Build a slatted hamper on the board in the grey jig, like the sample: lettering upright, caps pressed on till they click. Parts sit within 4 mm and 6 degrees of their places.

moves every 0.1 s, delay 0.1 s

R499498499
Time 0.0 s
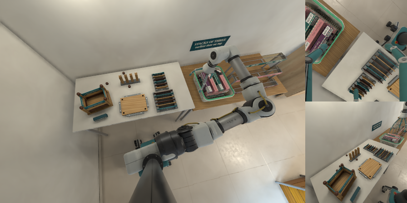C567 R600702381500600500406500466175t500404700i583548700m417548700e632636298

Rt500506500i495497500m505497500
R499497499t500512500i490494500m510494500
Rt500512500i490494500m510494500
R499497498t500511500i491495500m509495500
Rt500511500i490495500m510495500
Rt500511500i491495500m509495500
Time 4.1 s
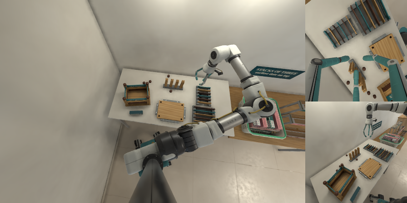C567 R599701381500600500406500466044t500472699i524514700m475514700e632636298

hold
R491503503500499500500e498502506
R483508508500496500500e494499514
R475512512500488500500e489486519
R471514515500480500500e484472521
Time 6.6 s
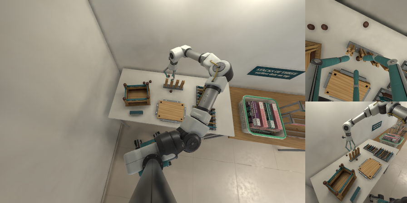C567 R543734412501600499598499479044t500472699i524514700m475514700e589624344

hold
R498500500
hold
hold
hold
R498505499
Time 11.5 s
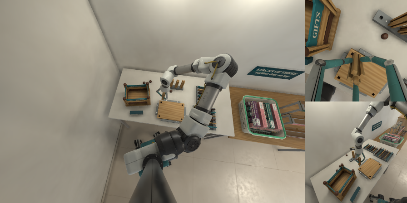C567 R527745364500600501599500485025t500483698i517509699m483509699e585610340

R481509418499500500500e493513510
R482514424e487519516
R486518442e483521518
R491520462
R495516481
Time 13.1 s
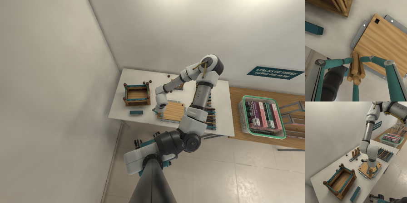C567 R519756328500600498599499486025t500483698i517509699m483509699e576619349

R500506498
R499505498
R499505499
R499506498i490498497
R499506498
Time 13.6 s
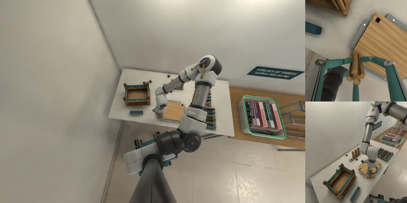C567 R519759328500600498599499486025t500483698i517509699m483509699e575621350

R499505498
Rm511498497
hold
Rt500503499i489497497m512497497
Rt500504499i487497496m513496496
Rt500506498i486496495m514495495
Rt500504499i489497497m511496497
Rt500501499i497499499m504499499
R500499499t500499500i501500500m499500500
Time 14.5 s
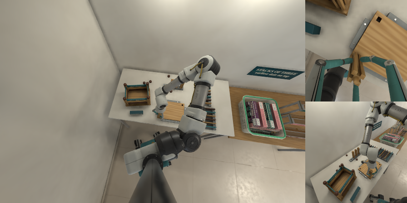C567 R519761328500600498599499486024t500483698i517509699m483509699e574623351

Rt500498500i501501500m499501500
R499498499t500497500i501501500m499501500
R499492499t500497500i502501500m498502500
R499483499t500494501i505503500m495503500
R499468498t500493501i505504500m495503500
R499453498t500494501
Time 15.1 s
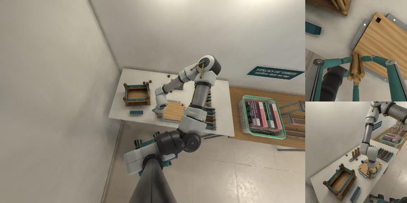C567 R519759328500600498599499486033t500478698i521511699m479511699e575621350

R500437500
R501428502
R504426511m500501500
R508433521e553488458
R514449539
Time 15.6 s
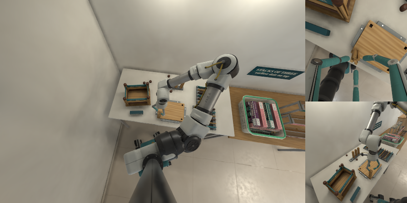C567 R520734330500600499599499486043t500473699i524514699m476514699e589607337

R520466553
R525479564500501500500
R527484570
R529486572
R529486572
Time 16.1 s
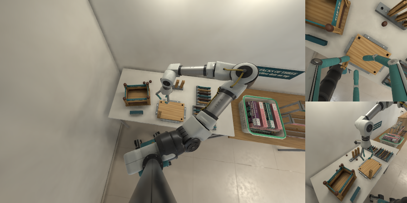C567 R527719352500600498599500485043t500473699i524514699m476514699e604610327

R529486572
R528486573502500499500
R528486573
R528486572e490510515
R527487567e488510516
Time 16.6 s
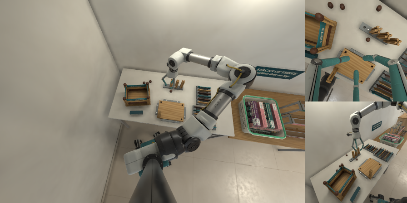C567 R540714383500600498599500485043t500473699i524514699m476514699e603612329

R524491561
R520507550502500500500
R515527539
R510550527
R507566517
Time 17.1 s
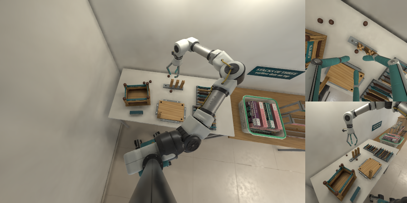C567 R549714407500600499599500485043t500473699i524514699m476514699e597617336

R504575509e487530520
R502577503e487532519
R500573500e486532518
R499567498e481524517
R499553498e475512516
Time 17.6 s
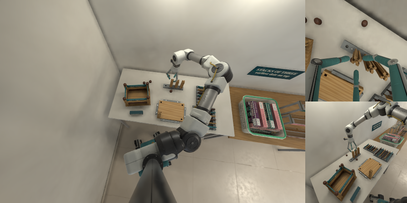C567 R551744412500600499599500485043t500473699i524514699m476514699e591628344

R500537498e473502514
R500520499e481500509
Re490501505
hold
hold
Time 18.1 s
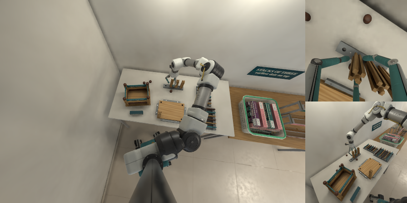C567 R552761412500600500599500485043t500473699i524514699m476514699e582630349

hold
hold
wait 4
R499500498500501500500t500504500i496498500m504497500
R499501497t500510500i491495500m509495500
Rt500511500i491495500m510494500
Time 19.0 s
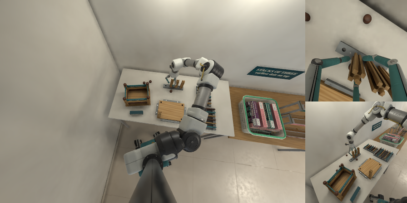C567 R552761412500600500599500484033t500478699i520512699m480512699e582630349

Rt500501500i498499500m502499500
Rt500501499i494497498m506497498
Rt500505498i488494496m511494496
Rt500508497i487493495m513493495
Rt500506498
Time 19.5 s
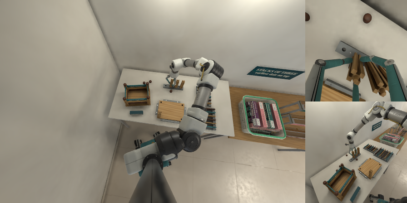C567 R552761412500600500599500484024t500483698i518508699m483508699e582630349

Ri488495496m512495496
hold
R499492499
R500483498i488496496
R500468497
R501456493e508474488
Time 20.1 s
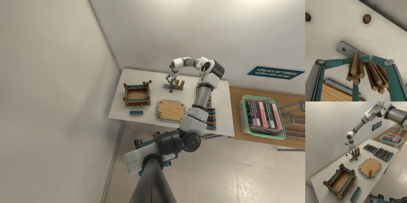C567 R552759412500600500599500484023t500484698i517508698m483508699e582629349

R503452480
R506457465
R511473445
R515489430m513496496
R517501420
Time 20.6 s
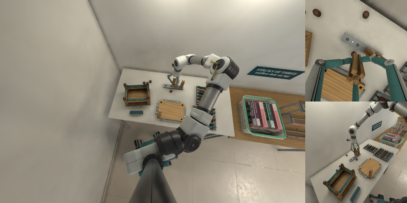C567 R555743400500600501599500484023t500484698i517508698m483508699e589615340

R516505417
R516507416
R516507416e522482468
R516507415e516480469
R516506415e510479472
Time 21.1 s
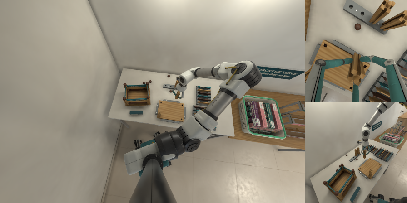C567 R562746366500600501599500484023t500484698i517508698m483508699e601605325

R516506415i487497496e505479476
R517506416e507484477
R516508418e508490481
R515511424e514501483
R510515442e523516488
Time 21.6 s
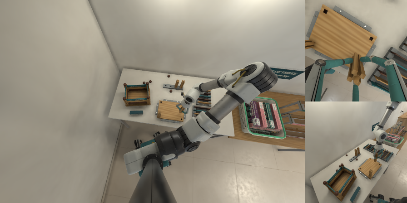C567 R569749332500600501599500484023t500484698i517509698m483508699e603595316

R506519463e526526494
R502515482
Rm513497496
hold
hold
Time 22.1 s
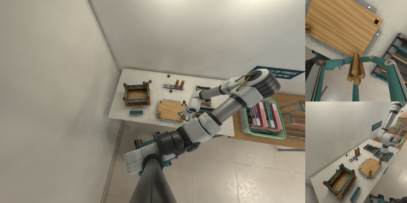C567 R572754320500600500599500484023t500484697i517509698m483509699e610602313

Rt500504499
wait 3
R499500498
Rm514496496
hold
R498500498i486497496
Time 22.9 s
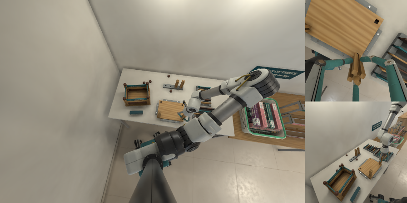C567 R572755320500600500599500484023t500484698i517509698m483509699e610602313

hold
hold
hold
R500499498
R501500499499500499500
R501501500
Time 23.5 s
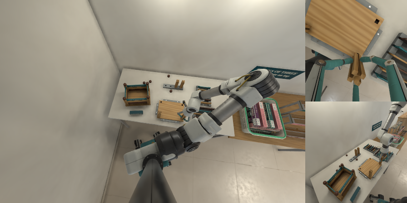C567 R572755320500600500599500484023t500484697i517509698m483509699e611602313

R500503500
R499505499
R499506498
R499506498
R499506498
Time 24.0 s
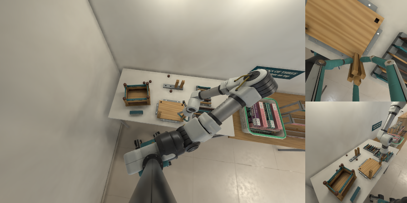C567 R572757320501600499599499484023t500484697i517509698m483509699e611604314

R499506498m515496495
R499506498
R499506498
R499506498t500503499
R499505498
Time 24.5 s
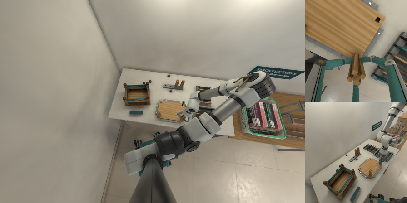C567 R572760320501600499599499484023t500484697i517509698m483509699e614608314

hold
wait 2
Rt500502500i493498498m507498498
R498499498t500500501i500500501m500500501
Rt500499500i501500500m499500500
R498498499t500498500i501501500m499501500
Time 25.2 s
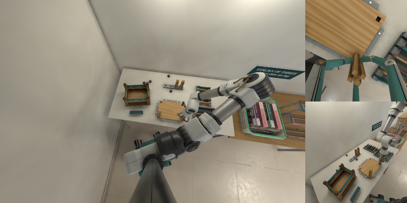C567 R572760320501600499599499484026t500484698i519510699m482509699e614610315

R499493499t500497499i501501499m499501499
R499484499t500497500i502502500m498502500
R499468498t500493501i504503500m495503500e475457492
R499453498t500493502i504503501m495503501e475444475
R499441500t500494501e483442453
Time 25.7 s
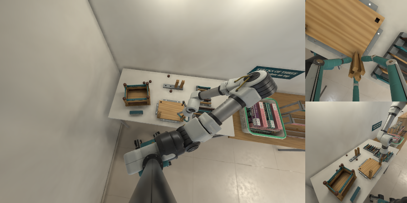C567 R572756320501600499599499484033t500479698i521512699m479511699e611604313

R498436501e495449433
R498435509t500498500i501501500m499501500e511469423
R497438520e527494425
R495448538e542524449
R495462554e538537486
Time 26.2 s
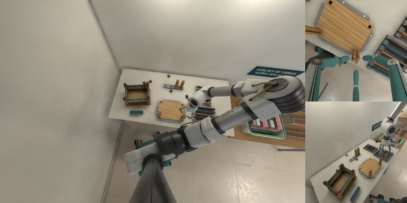C567 R573731324501600500599498484043t500472699i524514699m475514700e609585289

R494474568e525536520
R493481576500500500500e510528539
R492483579e500523546
R492484578e494519547
R492483578e488516547
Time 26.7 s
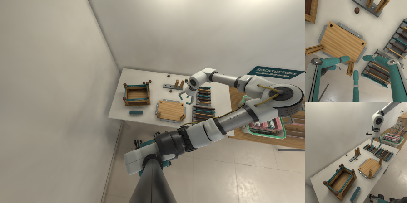C567 R570719350501600499599499484044t500472699i525514699m475514700e617597294

R492483578e483513547
R493483578e477510547
R493483577e473509546
R493485573e471509544
R494487567502499501500e471511541
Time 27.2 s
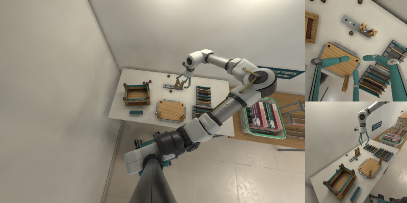C567 R567712383501600498599499484044t500472699i525514699m475514700e608601315

R495501557
R496521545
R497545532
R498562521
R499573512
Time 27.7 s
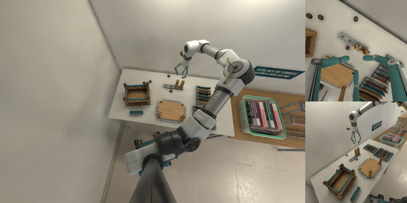C567 R566716407500600499599500485044t500472699i525514699m475514700e597607331

R499578505
R499576500e489538524
R499570499e489538522
R499558498
R499544498
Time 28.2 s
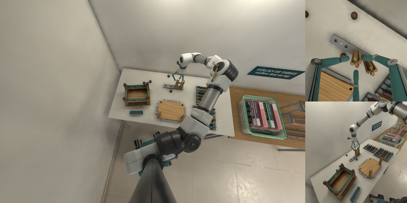C567 R565748410500600499599500485044t500472699i525514699m475514700e591622342

R500527498
R499513498
hold
hold
hold
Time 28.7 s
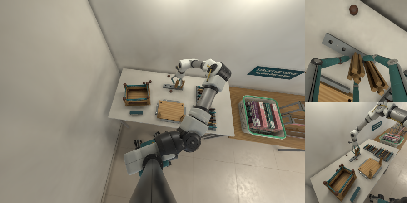C567 R565760410500600500599500485044t500472699i525514699m475514700e589629345

hold
hold
R500498498
R500497499
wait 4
Re506509499
Re512515497
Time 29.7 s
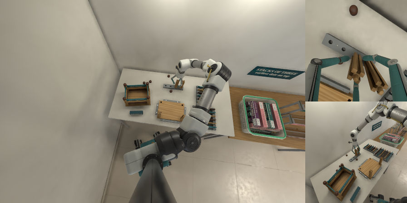C567 R565760410500600500599500485044t500472699i525514699m475514700e590629345

Re514517496
Re514518496
hold
hold
hold
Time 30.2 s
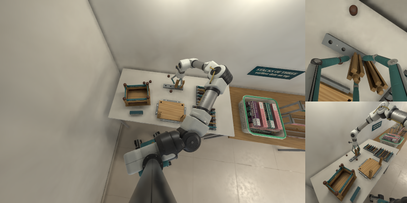C567 R565760410500600500599500485044t500472699i525514699m475514700e594633343

hold
R499501498t500503500i497498500m504498500
R498503497t500509500i492495500m509495500
Rt500511500i490494500m511494500
Rt500501500i497499499m503499499
Rt500503498i493497497m507496497
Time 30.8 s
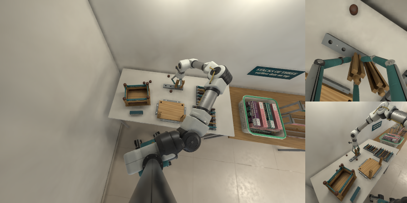C567 R565761410500600500599500485028t500481699i519510700m482510700e594634344

Rt500507497i488494495m512494495
Rt500509498i486493496m514493496
hold
hold
R499497499t500505498m514494495
R499492499i487495496
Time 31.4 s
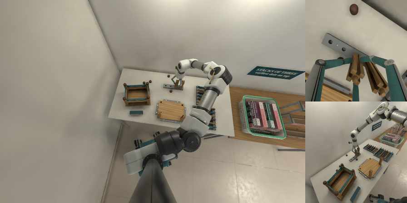C567 R565761410500600500599500485024t500483698i517508699m483508699e594634344

R499485498
R498475497
R494468493
R484469482
R471475468
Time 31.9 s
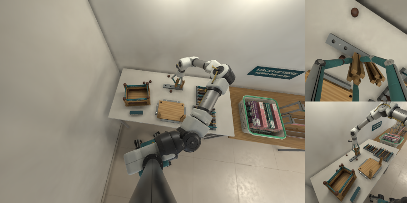C567 R564753409500600500599500485024t500483698i517508699m483508699e595630342

R459484455500500499500
R452491447
R448496443i486496496
R447498441
R447499441
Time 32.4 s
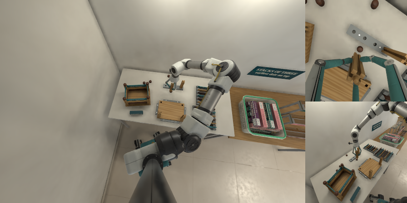C567 R547749391501600501599499485024t500483698i517509699m483508699e593619339

R447499442e476484506
R450503445e478494509
R455507451e484506511
R469514464e489513512
R482517479e492515511
